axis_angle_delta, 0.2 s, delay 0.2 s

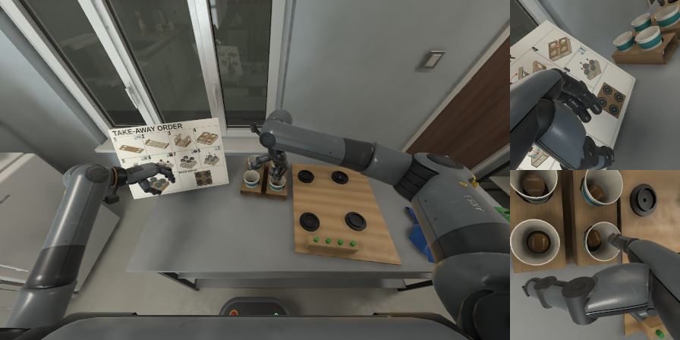R 514 -40 155, -50 43 -75, 44 -63 -65, 61, tips 83 15 105, 34 144 95, 6 40 64, -13 38 59. L 507 341 134, 13 -21 -97, -77 60 -23, 44, tips 17 -17 124, 26 -77 124, 6 -77 124, -15 -77 121. Base. Head 0 49. Camera 128 0 653, 66 0 -75, 0 -100 0

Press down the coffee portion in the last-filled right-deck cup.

right position: 1.0 0.6 -4.7; rotation: -0.81 0.45 -0.37 0.1; gripper: 6.1; thumb: 0.0 0.0 0.0; index: 0.0 0.2 -0.2; middle: 0.0 -0.1 0.0; ring: 0.0 0.0 0.0
left position: 0.0 0.0 0.0; gripper: 4.4; thumb: 0.0 0.0 0.0; index: 0.0 0.1 0.0; middle: 0.0 0.1 0.0; ring: 0.0 0.0 0.0
base: 0.0 0.0 0.0
head: -0.1 0.0
